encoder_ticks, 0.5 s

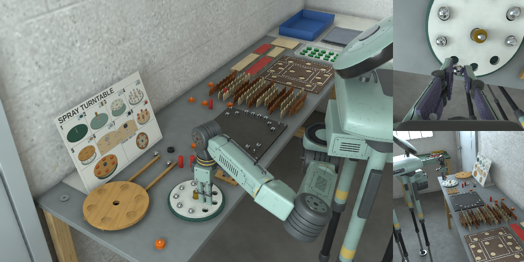R joints -86 101 71 122 -111 -100 -29, 574 146 73, -1 -1 -100, -19 -98 1, 18. Torso joints 605. Base. Camera 394 1103 992, 18 -81 -56, -98 -21 -1
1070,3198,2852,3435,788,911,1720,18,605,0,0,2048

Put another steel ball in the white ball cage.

1064,3165,2898,3450,846,932,1728,0,605,0,0,2048
